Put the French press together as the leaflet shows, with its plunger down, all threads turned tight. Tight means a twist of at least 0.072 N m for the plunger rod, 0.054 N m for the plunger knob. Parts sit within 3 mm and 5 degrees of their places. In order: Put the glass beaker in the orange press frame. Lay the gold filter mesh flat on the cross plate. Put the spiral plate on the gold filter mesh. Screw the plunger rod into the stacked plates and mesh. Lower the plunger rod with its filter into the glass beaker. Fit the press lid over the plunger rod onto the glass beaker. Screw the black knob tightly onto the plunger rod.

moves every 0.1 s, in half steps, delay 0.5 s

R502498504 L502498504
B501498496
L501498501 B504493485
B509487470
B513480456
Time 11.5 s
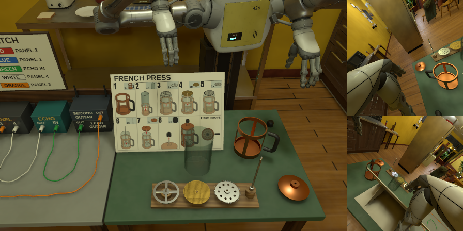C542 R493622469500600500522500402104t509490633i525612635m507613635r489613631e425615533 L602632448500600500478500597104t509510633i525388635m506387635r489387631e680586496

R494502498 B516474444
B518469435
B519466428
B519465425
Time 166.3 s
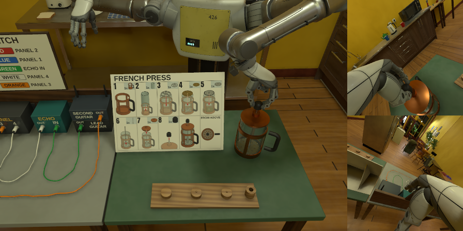C542 R412622504501600500470500404104t509490633i525612635m507613635r489613631e385615593 L567645425500600499403500524018t516466633i525433635m506430634r489453560e618562450

L507498501500386503500t499465484i497516494m499518492e521522494
L506498502500388503500t499465484
L506498502500388503500t499465484i497515494
L506498502500388503500t499465484
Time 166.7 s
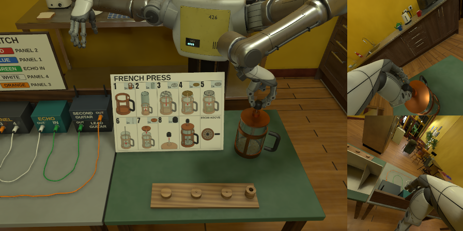C542 R412622504501600500470501404104t509490633i525612635m507613635r489613631e385615593 L567645425500600499405500469019t516467634i526433635m507430634r489453560e615566447

L506498502500388503500t499465484
L504498504500386503500t498465485
L504498504500388503500t498465485
L504496504497388503500t498465485
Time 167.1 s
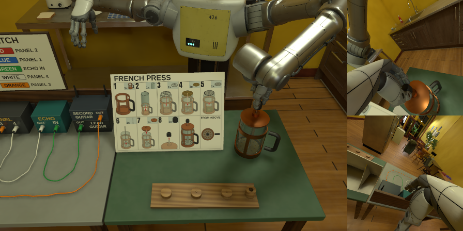C542 R412622504501600500470500404104t509490633i525612635m507613635r489613631e385616593 L568644425501600499457499410019t516466633i525433635m507430635r489453560e622570447

L503496505497388503500t498465484
L502500507499410504500t498465484
L502508504500454503500t498465485
L500508500499512501500t498465485
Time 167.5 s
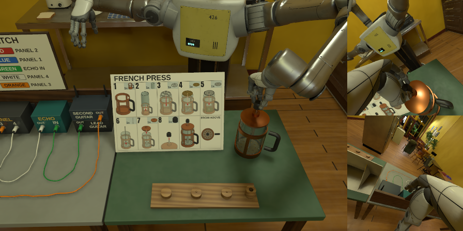C542 R412622504501600500470501404104t509490633i525612635m507613635r489613631e385616593 L568645425501600500537499407019t516466634i526433635m507430635r489453560e638573454

L501508499499568501500t498465485
L500508497499604499500t498465485
L500508497499618499500t498465485
L499508499500620497500t498465485
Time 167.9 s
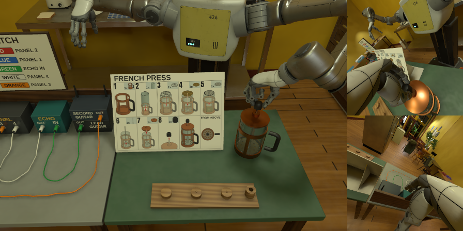C542 R412622504501600500470500404104t509490633i525612635m507613635r489613631e385615593 L568645426500600500588500452019t516466633i526433634m507430635r489453560e651575465

L500508500500618497500t498465484e410494447
L500508500500618497500t498465484e411482461
L500506500500618497500t498465484e420480472
L500506500500618497500t498465484
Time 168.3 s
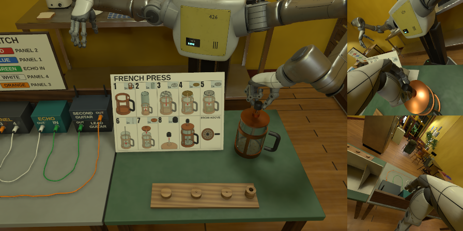C542 R412622504500600500470500404104t509490633i525612635m507613635r489613631e385615593 L568645425500600499553499415018t516466634i526433634m507430634r489453560e639576454

L499506501500618497500t498465484
L500506503499618499500t498465485e460472500
L500506503499618499500t498465485e467452513
L500506503500618497500t498465485
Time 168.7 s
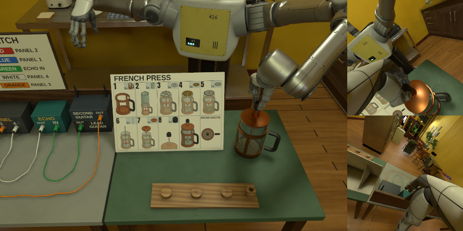C542 R412622504500600500470500404104t509490633i525612635m507613635r489613631e385615593 L568645425499600499472499404018t516466633i526433634m507430634r489453560e623573446

L500506503500618497500t497465485e507472519
L501506501499594499500t497465485
L503506503499548499500t497465485
L503506503500516500500t497465485
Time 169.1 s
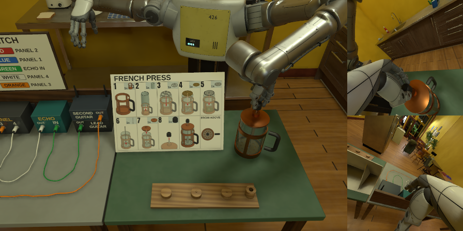C542 R412622504501600500470501404104t509490633i525612635m507613635r489613631e385615593 L567645425499600499410499457018t516466633i526433634m507430634r489453560e615566447

Lt497465485
Lt497465485
L504502501500496500500t497465485
L503494500500486500500t497465485
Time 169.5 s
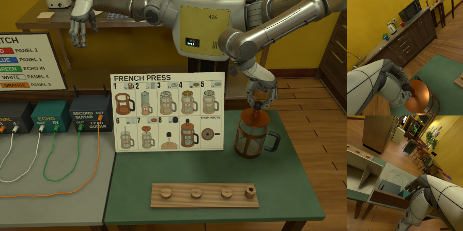C542 R412622504501600500470500404104t509490633i525612635m507613635r489613631e385615593 L567645425500600499403500526018t516466633i526433634m507430634r489453560e618562450

L503492500500460500500t497465484i497515495
L503492500499424501500t496468487i498513496m499517493e476510484
L503496500499398501500t495474490i498510497m500514495e479516481
L504498501500390500500t495470488i498513496m500516494
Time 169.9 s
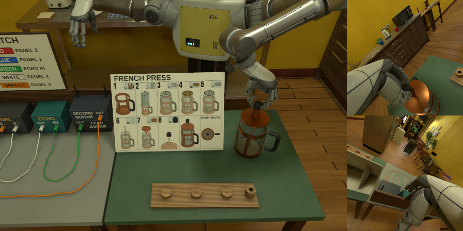C542 R412622504501600500470500404104t509490633i525612635m507613635r489613631e385615593 L567645425500600499404500528018t516466633i526433634m507430634r489453560e618562450

L507498501501388501500t496467486i497514495m500518492
L507498501500388503500t497465484i497516494m499519491e522524496
L507498501500388503500t497465484
L506498502499388501500t497465484
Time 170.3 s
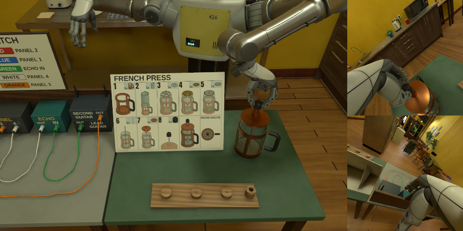C542 R412622504501600500470500404104t509490633i525612635m507613635r489613631e385615593 L567644425500600499400500499019t516466633i526433635m507430635r489453560e615563449

L504498504499388501500t497465485e559514518
L504498504500388503500t497465485
L504498504499388504500t497465485
L504498504499388504500t497465484i497515494e592522547
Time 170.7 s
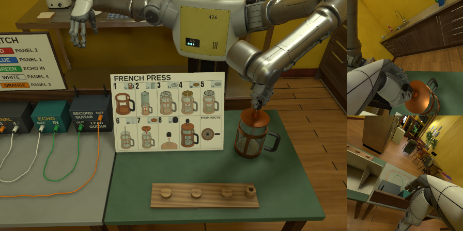C542 R412622504501600500470501404104t509490633i525612635m507613635r489613631e385616593 L568644425501600499440500420019t516466633i526433635m508430635r489453560e618569446

L504496504497388503500t497465484
L503496505497388503500t497465485
L502500504499412504500t497465485e571520552
L502506504499456504500t497465485
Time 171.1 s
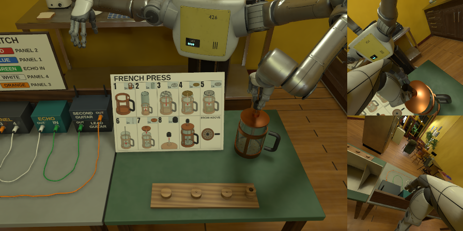C542 R412622504501600500470500404104t509490633i525612635m507613635r489613631e385616593 L568644425501600500517500402019t516466634i526433635m508430635r489453560e632571452

L501510501499512501500t497465485
L500506500497570500500t497465484m498518492
L500506497500606500500t497465484i497514495
L500506497500616500500t497465484e412504430
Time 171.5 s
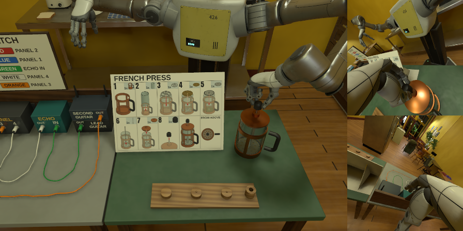C542 R412622504501600500470501404104t509490633i525612635m507613635r489613631e385615593 L568645425502600500578499437019t516467633i526433635m508430635r489453560e646574461

L500506500499618499500t497465485
L500506500499618499500t497466485m500519492e408488450
L500506500500620497500t496466485
L497506500498620496500t496465485e417480470
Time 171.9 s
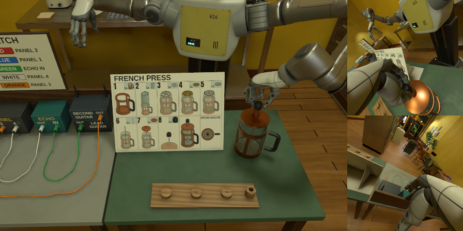C542 R412622504500600500470500404104t509490633i525612635m507613635r489613631e385615593 L568645426500600499576499435019t516467634i526434634m507430634r489453560e647576460

L497506500500618497500t496465485m499518492
L499504501500618497500t496465485
L499506501499618499500t496466485e456462504
L500506503499618499500t496466485e468452515
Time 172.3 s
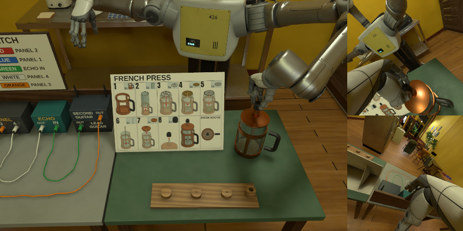C542 R412622504500600500470500404104t509490633i525612635m507613635r489613631e385615593 L568645425499600499494499400018t516466633i525433635m507430634r489453560e627575447

L500504503499620499500t496466485
L500504503500620497500t496466485e510474519
L501500501500588497500t496466485
L501494501500534500500t496466485
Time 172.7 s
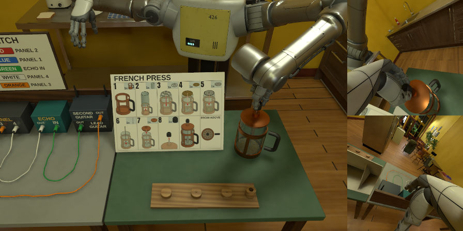C542 R412622504501600500470500404104t509490633i525612635m507613635r489613631e385615593 L567645425499600500428499431019t516466633i526433635m507430635r489453560e618572445

L501492501500474500500t496466485m499519491
L503492500500426500500t496466485
L503496500500398500500t495469487i498513495m499517492e479518481
L504498501500388500500t496466485i498515494m498519491
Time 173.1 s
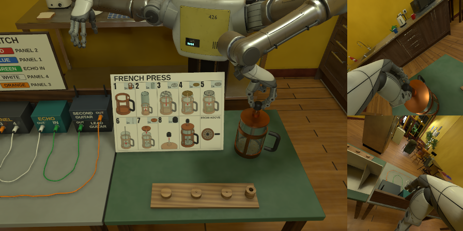C542 R412622504501600500470501404104t509490633i525612635m507613635r489613631e385615593 L567646425500600499401500516019t516466633i526433635m507430635r489453560e617562450

L506498502499388501500t496466485
L507498501500388503500t496466485e524522494
L507498501500390503500t496466485i497514495
L506498502500388503500t496466485m500519491
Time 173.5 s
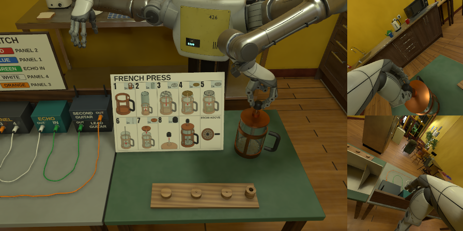C542 R412622504501600500470500404104t509490633i525612635m507613635r489613631e385615593 L567645425500600499400500499019t516466633i526433635m508430635r489453560e615564448

L504500504500388503500t496466485
L504498504500388503500t496466485
L506498505499388501500t496466485
L506498505499388501500t496466485
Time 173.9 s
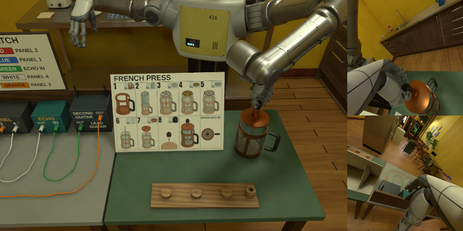C542 R412622504501600500470500404104t509490633i525612635m507613635r489613631e385615593 L567644425500600499440500420018t516466633i527434634m506430635r489453560e619569446

L503496505499388504500t496466485
L502496504499388504500t496466485
L502500504499412504500t496466485
L502508504497456503500t496466485
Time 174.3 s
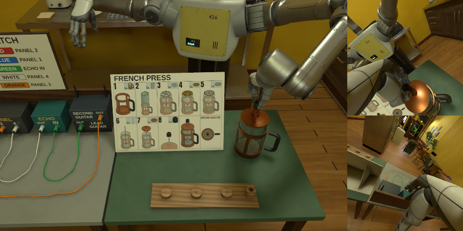C542 R412622504501600500470500404104t509490633i525612635m507613635r489613631e385616594 L568645425501600500507500400018t516466633i527433634m507430635r489453560e629572449

L501510501497514503500t496466485
L500506500497570500500t496466485
L500506497499604499500t496466485
L500506497500616497500t496466485
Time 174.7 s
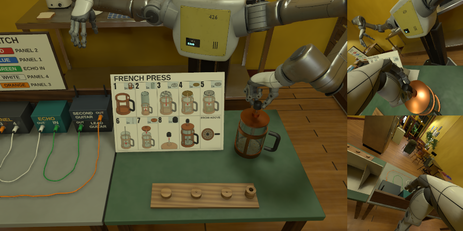C542 R412622504501600500470500404104t509490633i525612635m507613635r489613631e385615593 L568645425501600501583499444018t516466633i527433634m507430635r489453560e649574463

L500506500501618499500t496466485
L500506500501618499500t496466485e412496449
L500506500499620499500t496466485e413482463
L499506501499620499500t496466485
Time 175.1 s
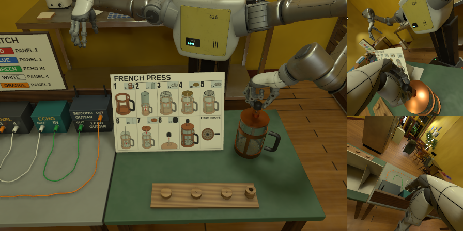C542 R412622504500600500470500404104t509490633i525612635m507613635r489613631e385615593 L568646426500600499577500436018t516466633i527433634m507430635r489453560e647575461

L499504501500618497500t496466485e434482481
L500506500500618497500t496466485
L500506500499618499500t496466485e460472500
L499504501499620499500t496466485e468454512
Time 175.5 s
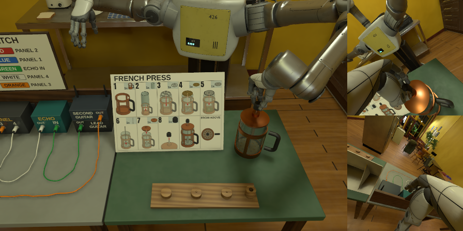C542 R412622504500600500470500404104t509490633i525612635m507613635r489613631e385615593 L568646425499600500494500400018t516466633i527433634m507430635r489453560e626574447

L500504503499618499500t495466485
L500504503500618497500t495466485e506470521
L500504503500594497500t495466485
L501504501499550499500t495466485
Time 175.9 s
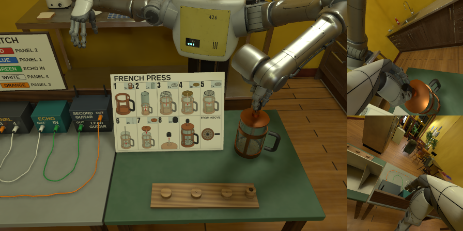C542 R412622504501600500470501404104t509490633i525612635m507613635r489613631e385615593 L567646425499600500421499438018t516466633i527433634m507430635r489453560e616569445

Lt495466485
Lt495466485
Lt495466485
L503502503500496500500t495466485
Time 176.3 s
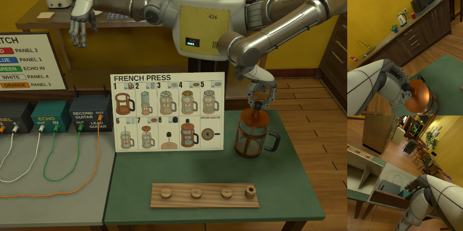C542 R412622504501600500470501404104t509490633i525612635m507613635r489613631e385615593 L567646425500600500401500516018t516466633i527433634m507430635r489453560e617562450

L506496502500488500500t495466485
L506492502500462500500t495466485
L504492501500424500500t495469487i497513496m499518492e479510484
L504496501500398500500t493475490i497509497m499515493e479518481
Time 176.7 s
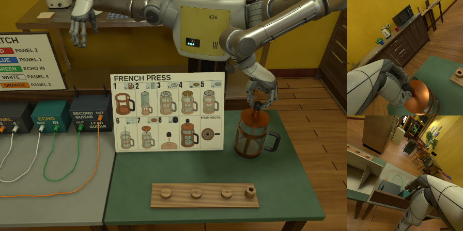C542 R412622504501600500470500404104t509490633i525612635m507613635r489613631e385615593 L567646425500600499404500528018t516466633i527433634m507430635r489453560e618562450

L506498500501390501500t494471488i497511496m499517492
L506500500501390501500t495468486i497514495m499519491
L507498501499388501500t495466485i497515495e519522493
L507498504499388501500t495466485
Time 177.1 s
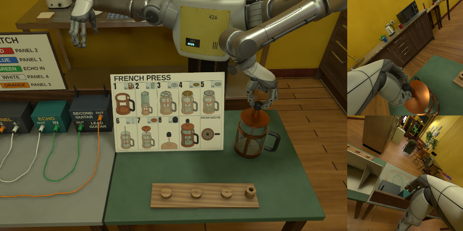C542 R412622504501600500470500404104t509490633i525612635m507613635r489613631e385615593 L567645425500600499400500508018t516466633i527433634m507430635r489453560e615563449

L506496502500388503500t495466485
L506498502500388503500t495466485e559516518
L506500502500388503500t495466485
L504498504500388503500t495466485
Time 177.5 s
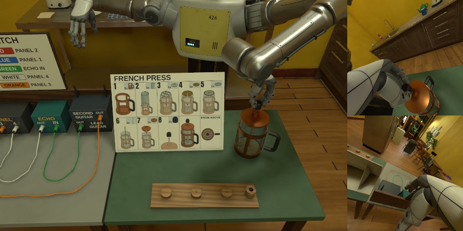C542 R412622504501600500470501404104t509490633i525612635m507613635r489613631e385615593 L567645425500600499419500442019t516466633i526433635m507430635r489453560e615567446

L504498504499388504500t495466485e591522546
L503496505497388503500t495466485
L503498505497388503500t495466485
L502500504499412504500t495466485
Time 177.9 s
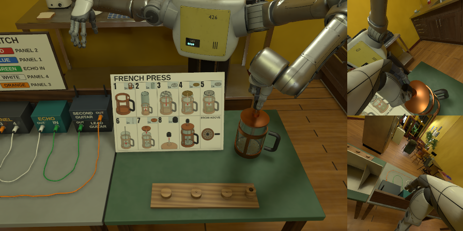C542 R412622504501600500470500404104t509490633i525612635m507613635r489613631e385616593 L568645425501600499487499401019t516466633i526433635m507430635r489453560e625570448

L502506504499456504500t495466485e538520526
L501508501499514501500t495466485
L501508499499570501500t494469487i498513495m499518492
L500508497499604501500t494468486m499519491
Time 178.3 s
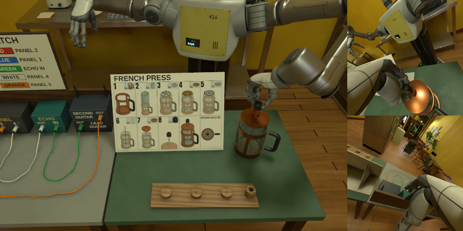C542 R412622504501600500470501404104t509490633i525612635m507613635r489613631e385615594 L568645425502600500571499430019t516466633i526433635m507430635r489453560e646574461

L499506499499616499500t495466485i498514495e411500432
L500506500499618499500t495466485
L500506500499620499500t495466485e408490447
L500506500500620497500t495466485e413482460
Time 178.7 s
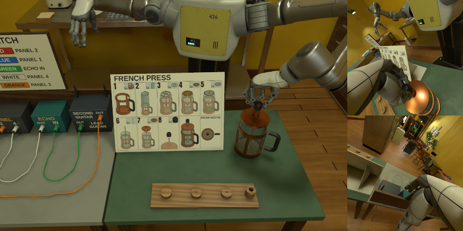C542 R412622504500600500470500404104t509490633i525612635m507613635r489613631e385615593 L568646426500600500582500443019t516466633i526433635m507430635r489453560e647576460

L500506500498618496500t495466485
L499506501500618497500t495466485e435484480
L499506501500618497500t495466485
L499506501499620499500t495466485e455462503
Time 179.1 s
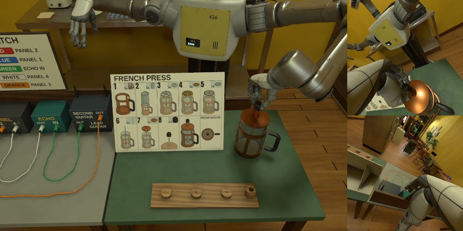C542 R412622504500600500470500404104t509490633i525612635m507613635r489613631e385615593 L568646425499600499515500401018t516466633i527434634m508430634r489453560e631576449

L500506503499618499500t495466485e467454513
L500506503500618497500t495466485
L500506503500618497500t495466485
L501502501499590499500t495466485e517482517
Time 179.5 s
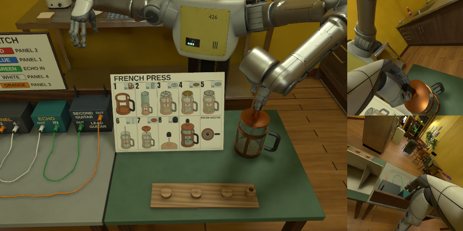C542 R412622504501600500470501404104t509490633i525612635m507613635r489613631e385615593 L568646425499600500436499423018t516466633i527434634m508430634r489453560e618572445

L503494503500534500500t495466485
L504492501500474500500t495466485
L503494500500426500500t494469488i497512496m498518492
L503496500500400500500t493475491i497509497m498515494e478518480
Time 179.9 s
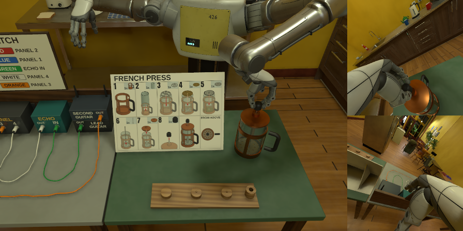C542 R412622504501600500470500404104t509490633i525612635m507613635r489613631e385615593 L567646425500600499400500497018t516466633i527434634m508430634r489453560e617564448

L504498501501390501500t494471488i497511496m499517492
L506498502501388501500t495467486i497513495m499519491
L507498501500388503500t495465485i497514495e521524494
L507498501500388503500t495466485
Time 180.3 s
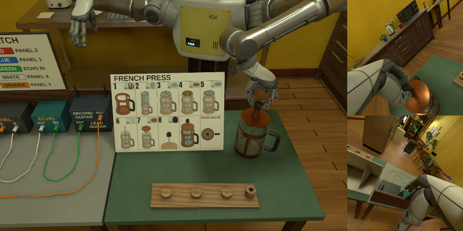C542 R412622504501600500470500404104t509490633i525612635m507613635r489613631e385615593 L567645425499600499400500507018t516466633i527434635m508430634r489453560e616564448

L506498502500388503500t495466485
L506498502500388503500t495466485
L506498502500388503500t495466485m500519491
L506498505500388503500t495466485
